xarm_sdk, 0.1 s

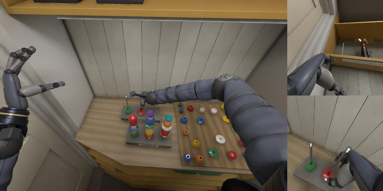R 646 -139 130, 9 26 -96, 95 -31 1, 39, tips 15 9 124, 15 83 125, 6 44 66, -10 42 57, -22 41 52. L 517 182 554, 72 -69 -3, -41 -39 -82, 96, tips 15 12 123, 21 -106 124, 4 -106 125, -13 -107 122, -28 -104 102. Camera 127 -20 786, 66 -17 -73, -25 -97 0
right.set_servo_cartesian([646.1, -139.2, 130.1, 179.6, -16.3, 72.2])
right.set_gripper_position(348)
right.move_thumb(15.1, 9.3, 124.2)
right.move_index(14.6, 83.3, 125.5)
right.move_middle(6.2, 43.8, 65.6)
right.move_ring(-10.3, 42.1, 57.3)
right.move_little(-21.7, 40.8, 52.5)
left.set_servo_cartesian([516.9, 182.4, 553.7, -92.3, -34.4, -132.4])
left.set_gripper_position(850)
left.move_thumb(15.1, 12.0, 123.1)
left.move_index(21.1, -105.7, 124.2)
left.move_middle(4.0, -106.2, 125.3)
left.move_ring(-12.5, -106.9, 121.5)
left.move_little(-28.1, -104.4, 102.2)

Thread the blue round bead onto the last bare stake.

right.set_servo_cartesian([645.8, -140.0, 179.9, 179.9, -16.2, 72.2])
right.set_gripper_position(355)
right.move_thumb(14.8, 9.6, 124.2)
right.move_index(14.7, 83.8, 125.5)
right.move_middle(6.2, 42.8, 72.1)
right.move_ring(-10.4, 41.1, 62.7)
right.move_little(-21.4, 39.5, 56.8)
left.set_servo_cartesian([517.0, 182.3, 553.8, -92.3, -34.4, -132.2])
